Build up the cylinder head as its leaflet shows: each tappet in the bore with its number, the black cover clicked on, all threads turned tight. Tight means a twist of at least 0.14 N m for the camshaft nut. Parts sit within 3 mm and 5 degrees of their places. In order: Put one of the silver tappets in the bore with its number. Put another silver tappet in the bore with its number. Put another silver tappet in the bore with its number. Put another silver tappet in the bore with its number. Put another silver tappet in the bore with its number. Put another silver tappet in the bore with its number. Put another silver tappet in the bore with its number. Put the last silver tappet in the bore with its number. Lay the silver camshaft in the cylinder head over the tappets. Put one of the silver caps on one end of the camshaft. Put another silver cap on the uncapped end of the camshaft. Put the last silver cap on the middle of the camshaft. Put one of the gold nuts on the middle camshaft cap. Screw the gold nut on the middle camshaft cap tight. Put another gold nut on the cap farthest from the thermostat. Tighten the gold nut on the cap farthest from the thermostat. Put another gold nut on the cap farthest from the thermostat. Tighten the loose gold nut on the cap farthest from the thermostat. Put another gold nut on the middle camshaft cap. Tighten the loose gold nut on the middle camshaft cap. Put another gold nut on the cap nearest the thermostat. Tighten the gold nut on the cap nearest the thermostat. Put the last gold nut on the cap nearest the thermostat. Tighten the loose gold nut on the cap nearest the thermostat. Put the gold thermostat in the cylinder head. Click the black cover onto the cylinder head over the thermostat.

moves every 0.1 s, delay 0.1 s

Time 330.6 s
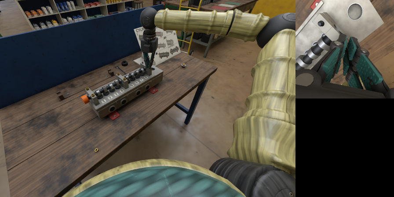C547 R499597411500600500588500453006e609536363

R500499500500551500500
R500499499500551501500e499493498
R500499499500551501500
R500499499500551501500e499493498
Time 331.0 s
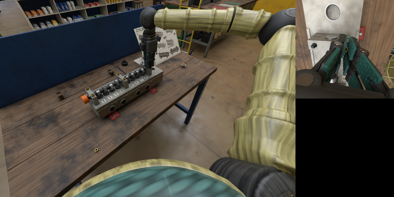C547 R499597411500600500540500408006e609534362

R500499500500551500500
R500499500500551501500e498493498
R500499500500552501500
R500499500500551501500e499492497
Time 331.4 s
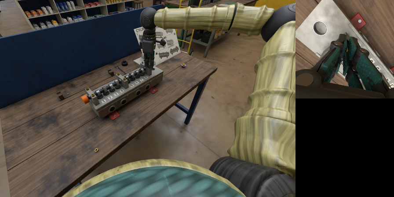C547 R499597411500600500464500407006e608530361

R500499499500550501500
R500499499500551501500e499492497
R500499500500551501500
R500499500500550501500e498491497
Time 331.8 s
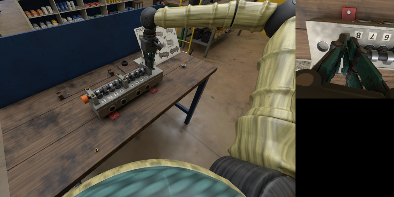C547 R499597411500600500405500468006e607525359

R500499500500551501500
R500499500500551501500e497490497
R500499500500551501500
R500499500500551501500e497490497
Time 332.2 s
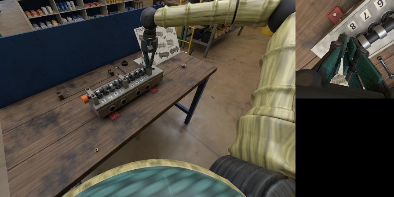C547 R499597411500600500406500534006e606521358

R500499500500551501500
R500499500500551501500e496489496
R500499500500549501500
R500499500500537501500e497492497
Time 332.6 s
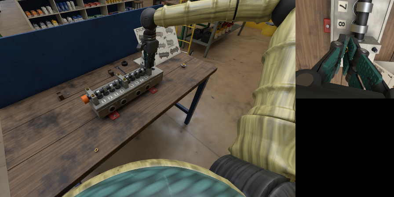C547 R499597411500600501457499590006e604516357

R500499500500524500518
R500499500500511500500
hold
R500500499500500501500
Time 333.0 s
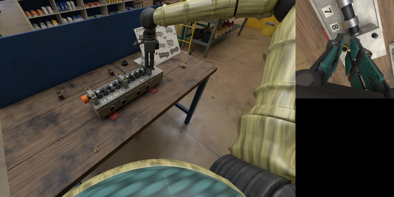C547 R499597411500600501495499600024e603513356

R499500499500497500500
R499500499500478500500e502506502
R499499500500458500500e505513504
R500500500500449500500
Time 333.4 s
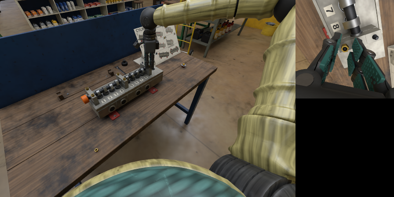C547 R499597411500600501482499598024e604514356

R500500500500447499500e505514505
R499500499500448499500
R499499500500448499500e504513504
R500499499500447500500
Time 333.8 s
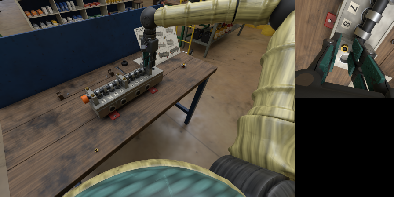C547 R499597411500600500418500557024e606520358

R500500499500448500500e505512503
R500500499501448499500
R499500500501447499500e502510504
R499500500500448500500
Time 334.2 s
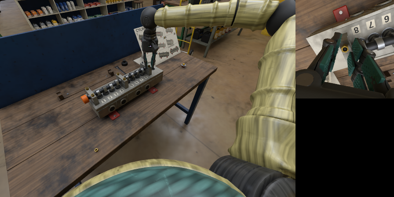C547 R499596411500600500404500471024e607526360

R500500500500448500500e502511503
R500500499500447499500
R499500499500447499500e501509503
R498499500500447500500
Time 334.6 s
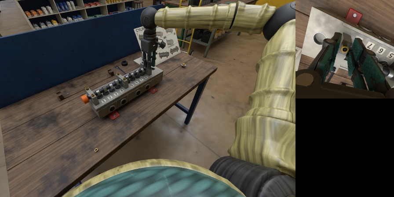C547 R499597411500600499445499417024e608529360

R500500500500448500500e502510503
R500499500501448500500
R500500499501448499500e501508502
R499500499501449499500
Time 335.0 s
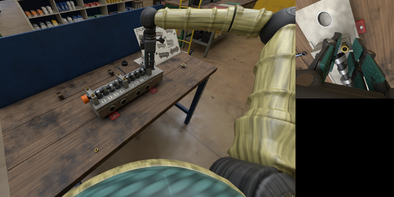C547 R499597411500600499521499402024e609533362

R499500499500450499500e501508502
R500499500500450500500
R500500500500450500500e502508502
R500500500500450499500
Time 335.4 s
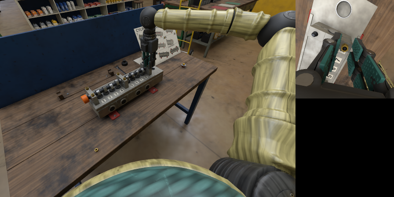C547 R499596411500600500583500445024e609536362

R499500499500450499500e500507502
R499500499500450500500
R500499500500450500500e502507501
R500499500500456500500
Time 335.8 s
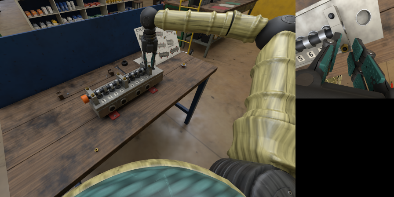C547 R499596411500600500596500526024e610539363

R499500499500475500500
R499500499501492500500
hold
hold
